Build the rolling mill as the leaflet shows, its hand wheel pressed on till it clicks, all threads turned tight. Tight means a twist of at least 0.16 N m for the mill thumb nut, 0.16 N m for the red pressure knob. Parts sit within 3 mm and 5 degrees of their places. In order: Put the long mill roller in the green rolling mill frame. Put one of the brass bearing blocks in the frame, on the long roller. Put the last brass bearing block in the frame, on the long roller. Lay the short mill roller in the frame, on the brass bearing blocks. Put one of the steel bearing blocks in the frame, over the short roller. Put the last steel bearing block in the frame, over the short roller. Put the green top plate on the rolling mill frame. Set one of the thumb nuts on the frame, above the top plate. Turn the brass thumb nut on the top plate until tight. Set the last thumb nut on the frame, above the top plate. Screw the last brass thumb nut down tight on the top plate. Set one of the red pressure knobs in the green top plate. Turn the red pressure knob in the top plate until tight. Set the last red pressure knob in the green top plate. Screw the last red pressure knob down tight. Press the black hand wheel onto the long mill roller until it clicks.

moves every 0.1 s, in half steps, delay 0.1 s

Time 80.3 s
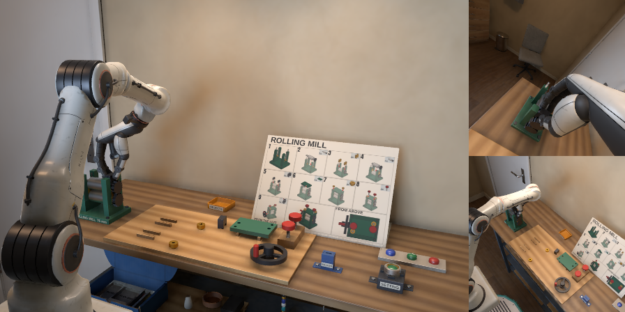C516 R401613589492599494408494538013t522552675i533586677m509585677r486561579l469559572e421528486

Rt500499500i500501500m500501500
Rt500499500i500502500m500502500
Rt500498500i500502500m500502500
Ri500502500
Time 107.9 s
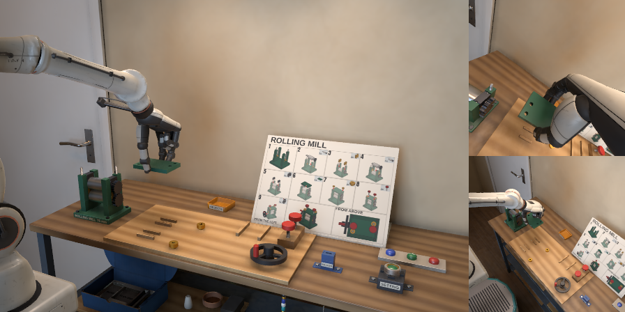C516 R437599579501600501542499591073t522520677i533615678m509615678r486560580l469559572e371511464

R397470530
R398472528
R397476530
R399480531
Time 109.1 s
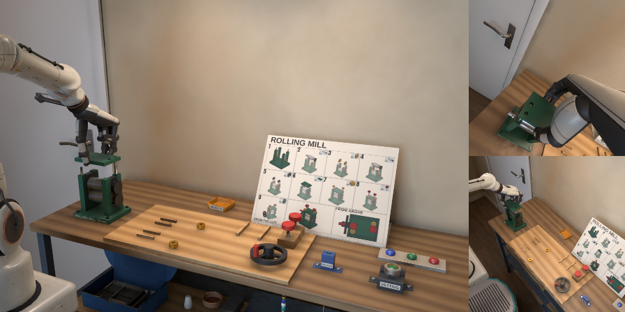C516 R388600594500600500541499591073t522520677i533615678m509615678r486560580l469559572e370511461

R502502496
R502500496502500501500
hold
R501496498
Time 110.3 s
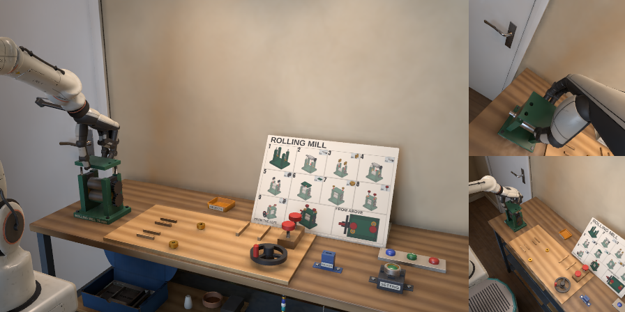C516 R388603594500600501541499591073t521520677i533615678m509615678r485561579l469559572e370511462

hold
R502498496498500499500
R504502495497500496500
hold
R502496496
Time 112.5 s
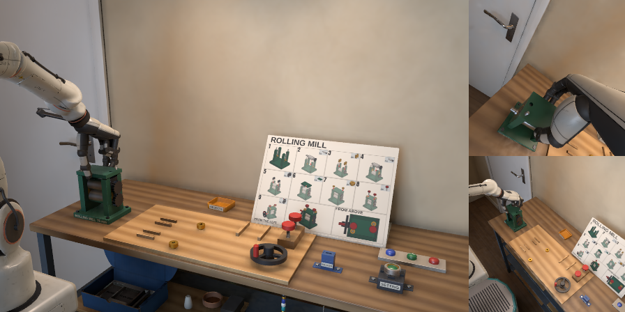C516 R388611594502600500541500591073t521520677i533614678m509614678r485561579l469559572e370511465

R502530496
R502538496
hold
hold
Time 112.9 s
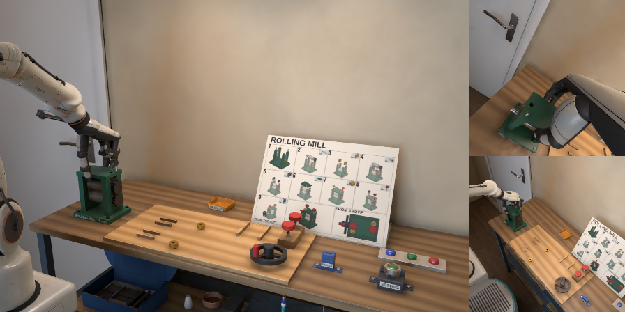C516 R388612595502600501541498591073t520518676i533613677m508613677r485561579l469559572e370511466

hold
R503524495
R503516495
R502506496
R502496496
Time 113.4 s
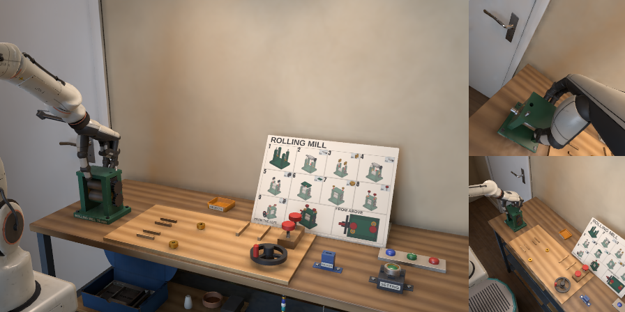C516 R388612595502600500541499591073t520518676i533613677m508613677r485561579l469559572e370511466

R502490496
R502486496
hold
hold
R502492496t503537493i499482498m500483496
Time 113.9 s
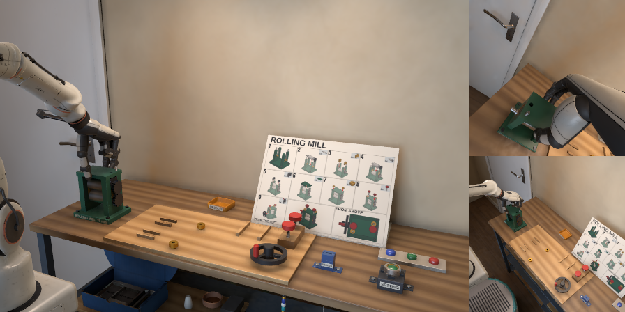C516 R388611595502600500541499591073t521519676i533613678m509614677r485561579l469559572e370511465

Rt501513499i500494500m500494499
Rt500499500i500501500m500501500l500500501
R501492498l500500501
Rt499499500i499502500m500502500l501500500
Rt500499500i500502500m500502500l501500500
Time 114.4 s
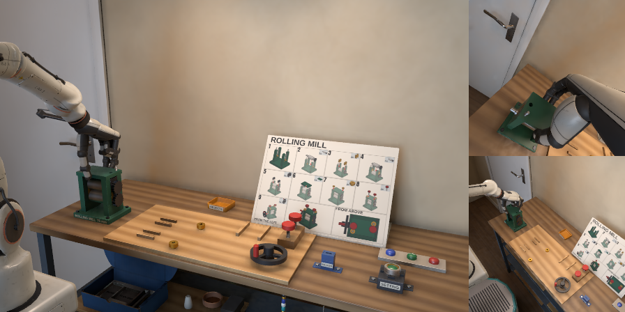C516 R388611595502600500541499591078t521516677i534615678m509615678r485561579l468559573e370511465

Rt500495500i500506500m500505500r500499502l501499501
Rt500490500i500510500m500510500l500500504
Rt500493500i500507500m500508500r501497509l500499505
Rt500497500i500502500m500503500r500498506l502496506
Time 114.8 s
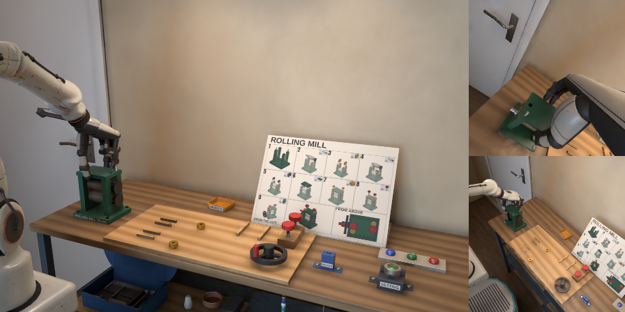C516 R388610594502600500541499591088t521512677i533621678m509621678r485560581l469559574e370511465

R501496498t501505500i500497500m500496500r500498511l502497509
R501484498t501511500i500491500m500490500
R502468496t500513500i500488500m500488500
R507452495t500512500i500488500m500488500
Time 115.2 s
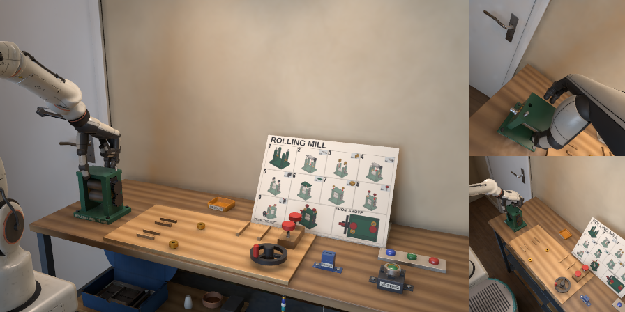C516 R388609595502600500541499591087t521512677i533621678m509621678r486557592l470555583e370511465

R520442492500498500500t500510500i500488500m500488500
R544450483500494500500t500509500i500488500m500488500
R564468473499492502500t500509500i500488500m500488500
R580486467499488502500t500509500i500495500m500495500
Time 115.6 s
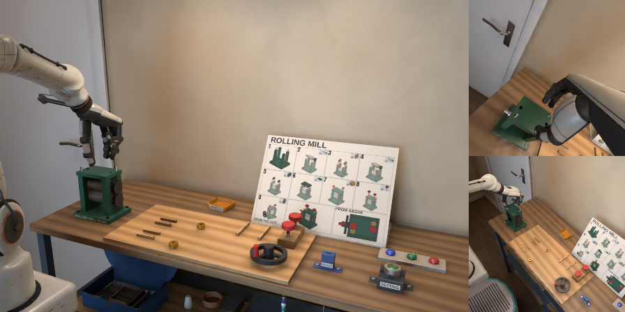C516 R393598593502600500539499592057t522526677i533605678m509605678r486557594l470556585e369511460

R591500464500486500500t500503500m500499500
R593510463500484500500t500509498i500494499m500495498r500500499l500500499
R592514462500484500500t500501500i500497500m500498500r500500501l501500500
R591518464500484500500t500505499i500497499m500497499r501500500
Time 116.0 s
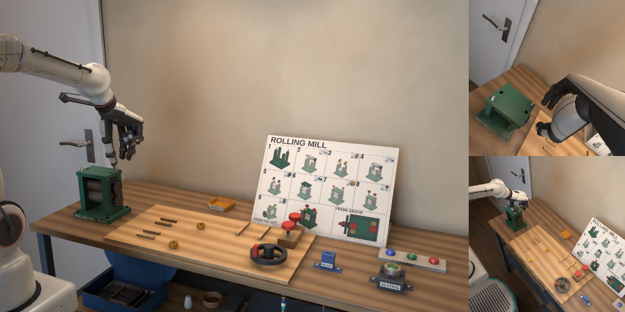C516 R411598585501600500530500596043t522534676i533599678m509599678r486557593l470556584e368511459

R591520464500484500500t501519496i499492498m500492498r500501497l500500498
R593524463500484500500t500502500i500499500m500499500r500500499l499500500
R600530459501482498500t501511498i499494499m500494499r500500498l500500498
R601536460499482497500t499488503i501506502m500505502r500500502l501500502
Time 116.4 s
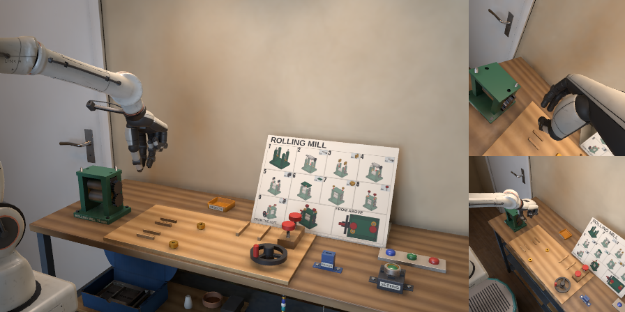C516 R432602577500600500518500598022t522548674i533591676m509591676r486558592l470556583e371511464

R604542459498480499500r500500502l501500501
R607546458500480500500
R607550458500480500500
R596552462498482499500m500501500
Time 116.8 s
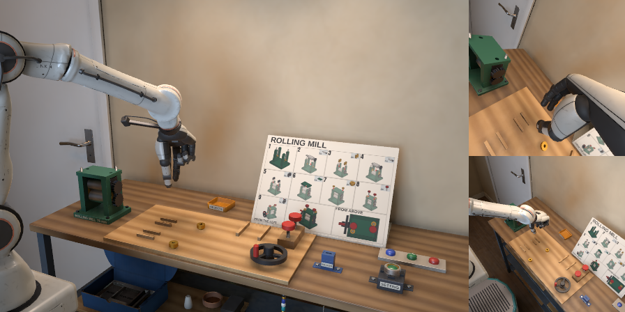C516 R455611568500600501503499600038t521537677i534596678m509596678r486557594l470555585e383513473

R583554467499484497500
R564554473501490498500
R543550481501494498500
R520538490
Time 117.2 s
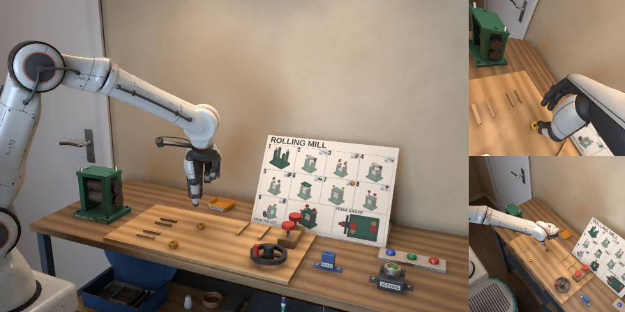C516 R473623561499600501491499600039t521536677i534596678m509597678r486557594l470555585e400518480

R507526495
R501512498
R498502499
hold
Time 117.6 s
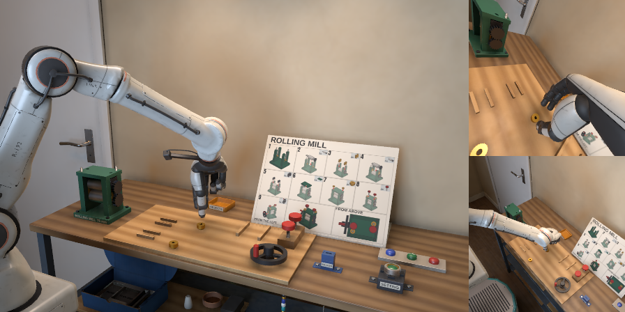C516 R476630560500600501490499599039t521536677i534596678m509597678r486557594l470555585e404521482

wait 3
R498498499
hold
R496498500
hold
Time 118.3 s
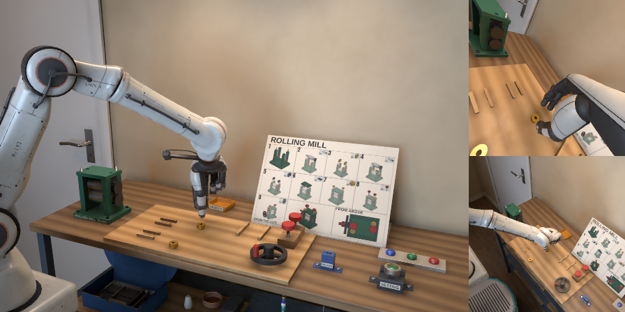C516 R476630560500600501490499599039t521536677i534596678m509597678r486557594l470555585e404520482

R498498499
hold
R499504497
R496514498
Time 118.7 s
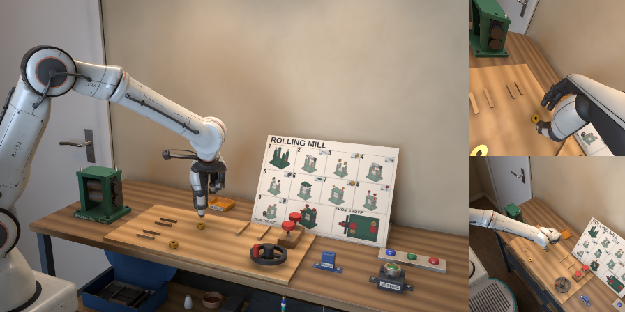C516 R476630560500600501490499599039t521536677i534596678m509597678r486557594l470555585e404520482

R496528498
R496540498
R496544498
R496540498500500500500
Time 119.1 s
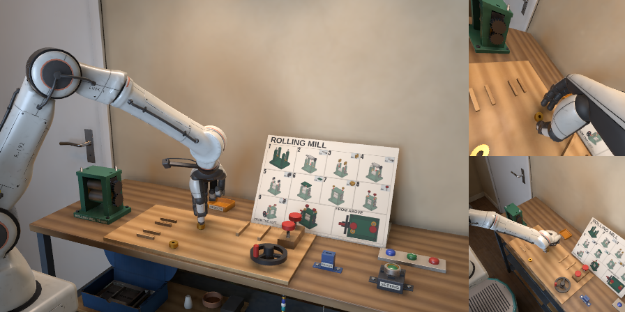C516 R476637560500600500490500599039t521536677i534596678m509597678r486557594l470555585e406521483

R498530499t500505500i500495500m500495500
R498520499
R498510499t500501500i500498500m500499500
Rt501507498i500496499m500498499r500500499l500500499
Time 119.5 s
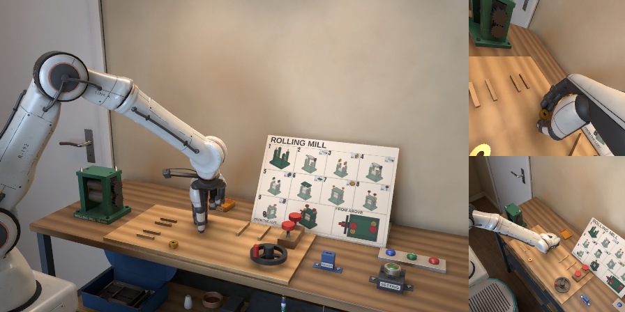C516 R476643560500600500490500599031t521540677i534592678m509592678r486557594l470555585e409523484

Rt500501500i500499500m500499500r499500500l500500501
Rt500502500i500496500r499500500l500500501
Rt500502501i500495500m500496501r500500501
Rt500503501i500494500
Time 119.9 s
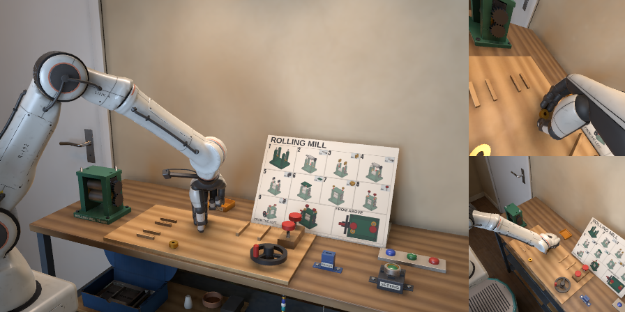C516 R475643560500600500490500599027t522543676i534590678m509592678r485557594l470555585e409523484

Rt500504500i500494500m500495500l501500499
Rt500505500i500495500m500495500
Rt500502500i500499500m500495500
R498502499500500500500m500495500
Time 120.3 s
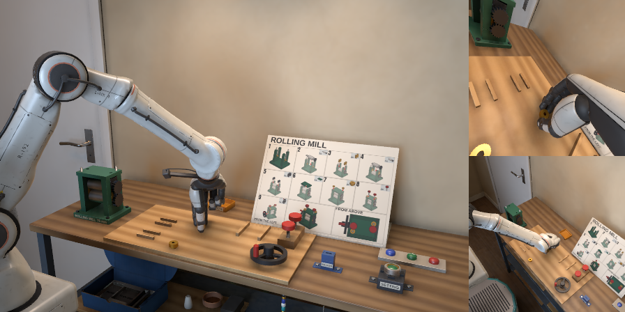C516 R476643560500600500490500599020t522544677i534584679m509586678r486557594l470555585e409523484

Rm500498499
Rt500511497i499493498m500497498r500500498l500500499
Rt501520494i498489496m500493496r500500496l500500496
Rt502526492i498487496m499490496r500500496l501500496
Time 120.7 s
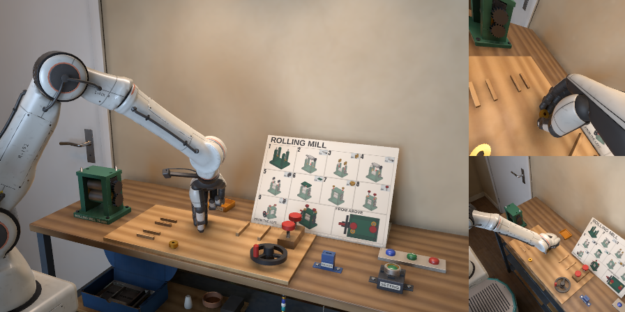C516 R476643560500600500490500599018t522545677i534584678m509584678r486557593l470555584e409523484

Rm499490496r500500496l501501496
Rr500500496l501501496
Ri497488496r500500496
Rr500501496l500501497
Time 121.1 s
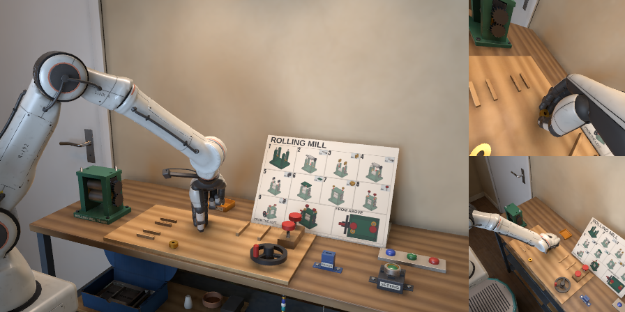C516 R476643560500600500490500599014t522547677i534582678m508583678r486557588l470556579e409523485

R498498499r500501496l500501497
R498484499
R497464501r500501496l500501497
R489438504501496498500
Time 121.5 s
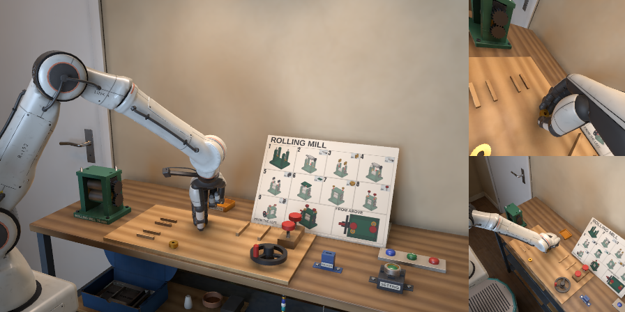C516 R475641560500600500490500599014t522548677i534583678m508583678r486558584l470558575e408523484

R476424508502488496500
R451424519506472492500t501522493r499502498l500501498
R428430530513456486500
R410438534516444481500
